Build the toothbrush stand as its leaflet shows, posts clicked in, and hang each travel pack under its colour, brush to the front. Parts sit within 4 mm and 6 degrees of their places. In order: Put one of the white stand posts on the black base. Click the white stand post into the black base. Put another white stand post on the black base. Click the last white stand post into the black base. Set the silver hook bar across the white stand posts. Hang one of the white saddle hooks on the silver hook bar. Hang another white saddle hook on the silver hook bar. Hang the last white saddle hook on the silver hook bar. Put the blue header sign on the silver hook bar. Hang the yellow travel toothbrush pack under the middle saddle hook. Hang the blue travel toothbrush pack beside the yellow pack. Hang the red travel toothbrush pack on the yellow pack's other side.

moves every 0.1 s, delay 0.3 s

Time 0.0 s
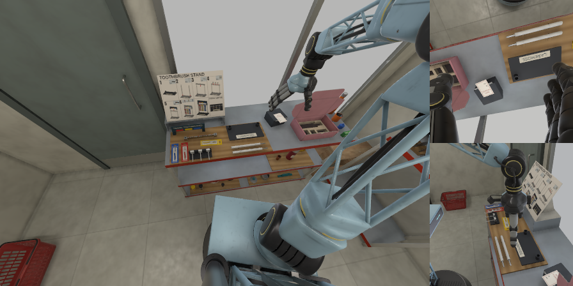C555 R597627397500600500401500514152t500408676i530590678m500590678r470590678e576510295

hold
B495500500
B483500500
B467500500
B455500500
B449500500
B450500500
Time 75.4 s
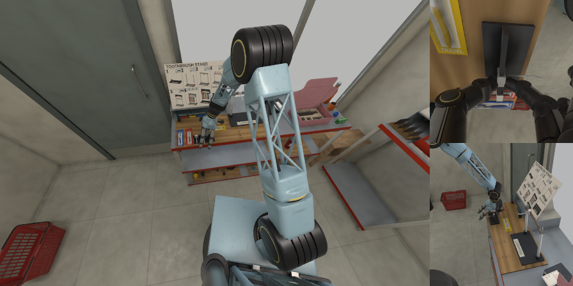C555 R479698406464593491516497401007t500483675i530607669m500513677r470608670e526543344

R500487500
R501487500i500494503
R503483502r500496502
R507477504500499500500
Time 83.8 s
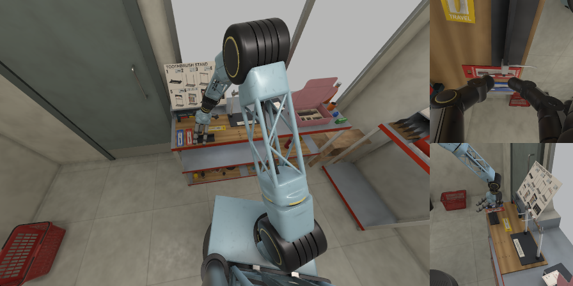C555 R468689406463593491516497401021t500476676i530625657m500521678r470619662e521539338

Rr500503497
hold
R500501501r500505496
R499506500
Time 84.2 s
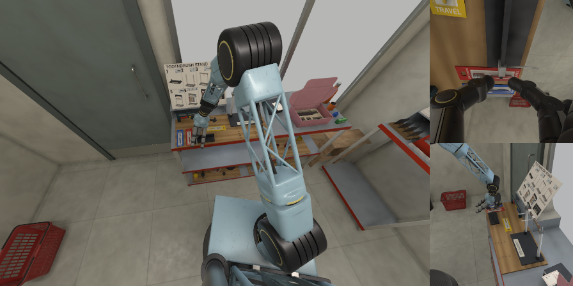C555 R467692405463593492516498401021t500476676i530625657m500521678r470616664e518541339

R499511498
R499513498r500505496
R500511499r500504496
R500506500
Rr500504496
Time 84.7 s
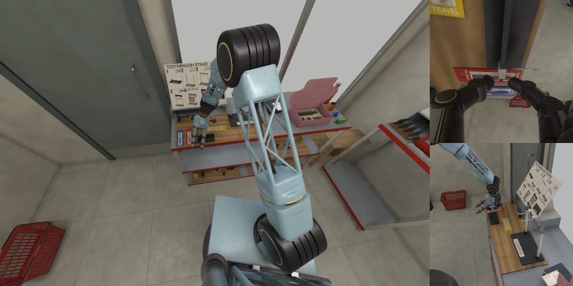C555 R466695404463593492516498401021t500476676i530625657m500521678r470621661e517543341

R500500500
Rt500504500m500498501r500504496
Rt500505500m500496501
Rt500505500m500496500
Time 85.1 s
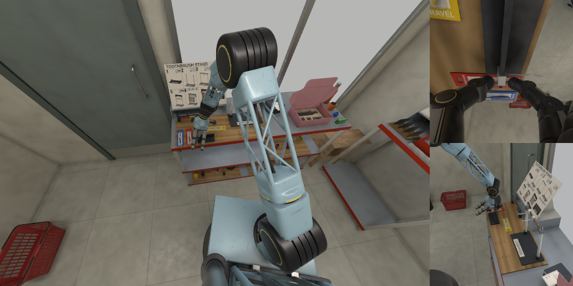C555 R466698404463593492516498401021t500476676i530625657m500521678r470621661e517544342

Rt500505500m500494500
Rt500505500m500494500
Rt500505500m500495500
Rt500503499m500494498r500504496
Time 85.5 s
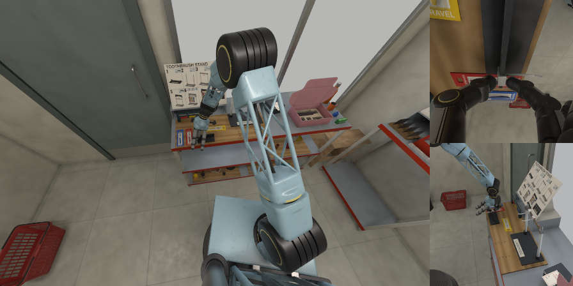C555 R466698404463593492516498401013t500481676i530625657m500517678r470620661e517544342

Rt500509496i500496503m500485493r500501499
Rt500515492i500493506m500476487r500498502
Rt500516492i500493506m500474487r500495504
Rt500517492i500492506m500474487r500494505
Rt500517493i500492506r500493505
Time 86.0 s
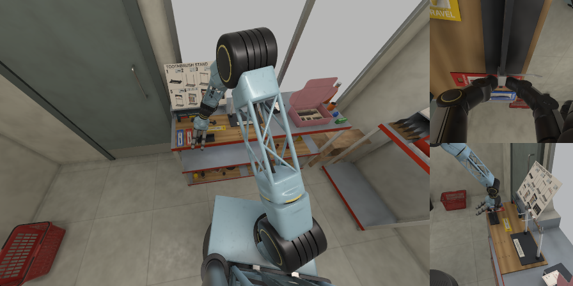C555 R466698404463593492516498401008t500483676i530624658m500515679r470619662e517544342

Ri500492506r500494504
Ri500492505
Ri500492505
R500497500i500493504r500502498
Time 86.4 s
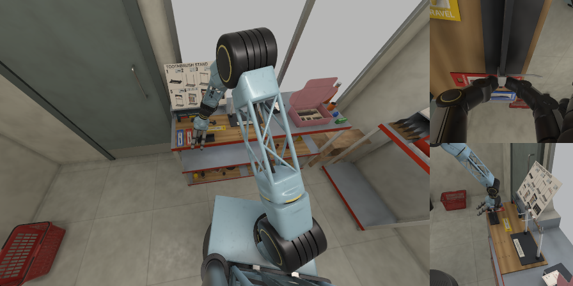C555 R466698404463593492516498401006t500484675i530613666m500514678r470610669e517544342

R500492500i500493504
R500488500
R501486500i500495503
R502484500
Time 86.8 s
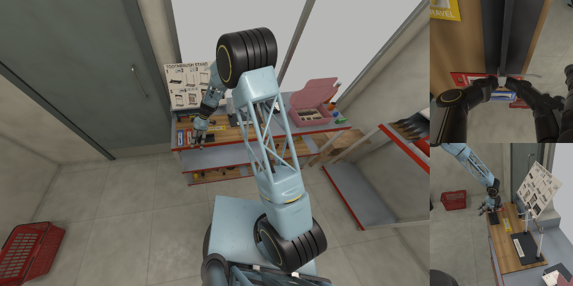C555 R466697404463593492516498401006t500484675i530604672m500514678r470603673e517543341

R505480501
R513474506499500500500
R525468511
R534465516499500500500
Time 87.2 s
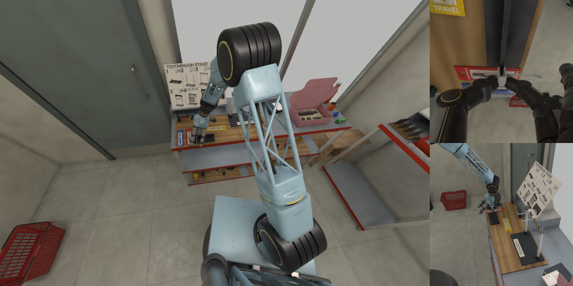C555 R467691405463593492516498401006t500484675i530599675m500514678r470602674e518539337

R539466518498501501500
R540469520
R542472522498500501500
R543472523
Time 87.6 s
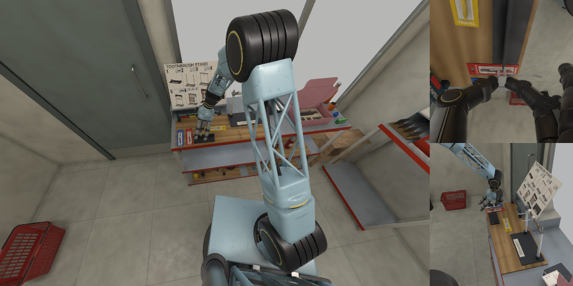C555 R476679409463593492515497401006t500484675i530598675m500514678r470602674e523534334

R542473524
R542474524499500500500
R542475525
R543476526499500501500
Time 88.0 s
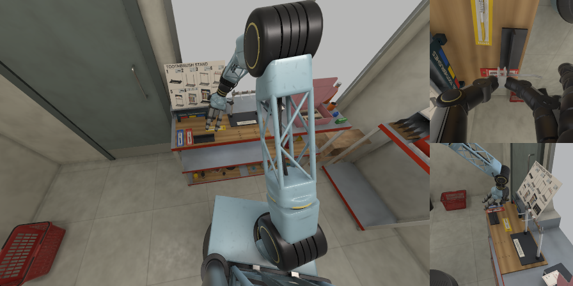C555 R497664419462592490515495401006t500484675i530598675m500514678r470602674e534532334

R542476526
R543478526
R543479526
R543481527500499499500
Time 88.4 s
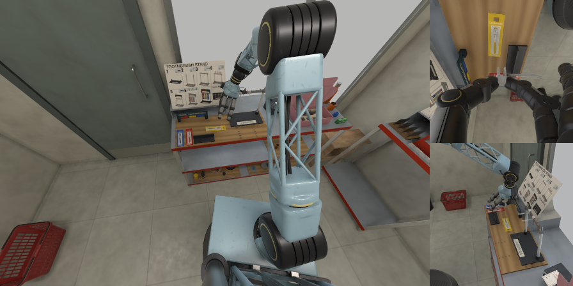C555 R513654429461592489515494401006t500484675i530598675m500514678r470602674e540533337

R544482528
R544484528
R545485528501500500500
R546488527502499500500
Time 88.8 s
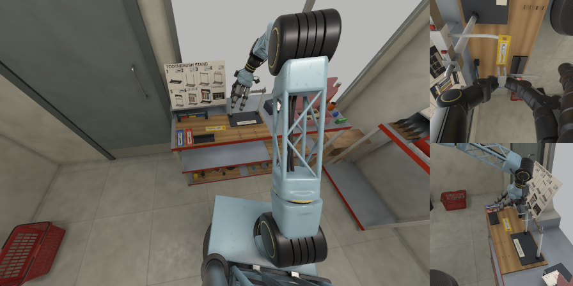C555 R532645441462592488515494401006t500484675i530598675m500514678r470602674e547537343

R546491527
R545496526501499499500
R543501525
R534507520501500499500
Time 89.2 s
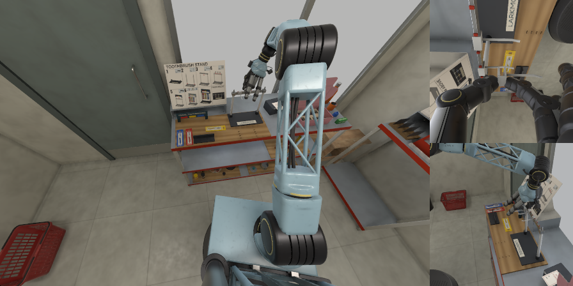C555 R552638453462592489516494402006t500484675i530598675m500514678r470602674e556546351

R522512512
R510511506501500500500
R503506502
R501502500501500500500
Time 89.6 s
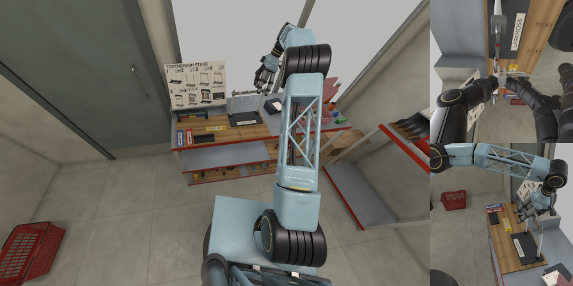C555 R570638463464593489517495402006t500484675i530598675m500514678r470602674e566559360

hold
R499499500
hold
hold
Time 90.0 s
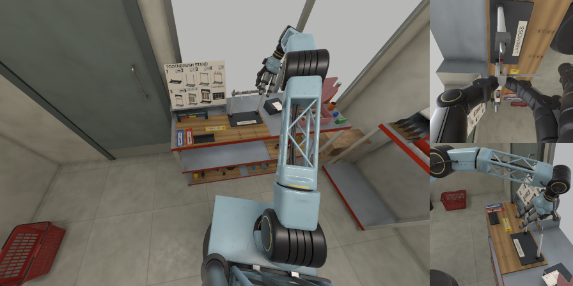C555 R573641465464593490518496402006t500484675i530598675m500514678r470602674e568561361

R500499500
hold
hold
R499500500
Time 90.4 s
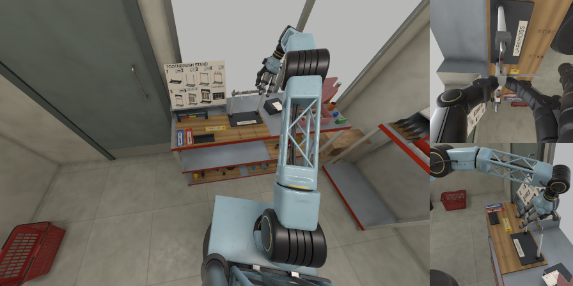C555 R573641465464593490517496402006t500484675i530598675m500514678r470602674e568561361

hold
R500500500
R502504501500500498500
R502508501500500495500
R501510501500500493500
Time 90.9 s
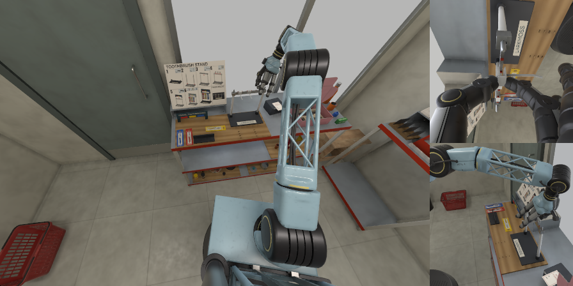C555 R573641465464593490517496402006t500484675i530598675m500514678r470602674e568562362

R500510500501500493500
R500512499501500493500
R499513499501501493500
R497509500
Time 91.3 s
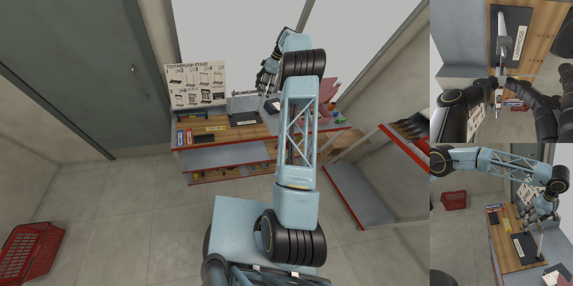C555 R574644466469595490517495402006t500484675i530598675m500514678r470602674e565562362

R496503499500500501500
R499501499499499507500
R501502499498499511500
R502502500498500510500
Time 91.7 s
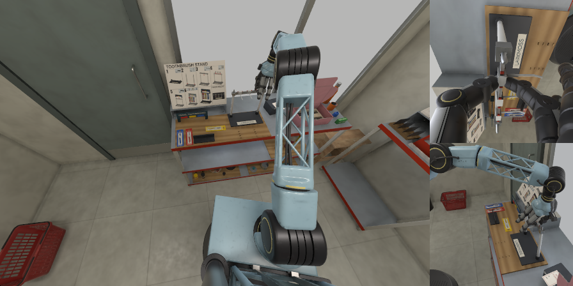C555 R573649465477597491516495401006t500484675i530598675m500514678r470602674e561560361

R503501500499500507500
hold
hold
hold
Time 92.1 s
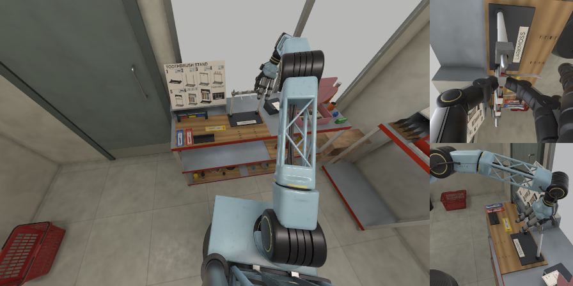C555 R573649465466593489517495402006t500484675i530598675m500514678r470602674e566564363

hold
hold
R500500499
R501500499
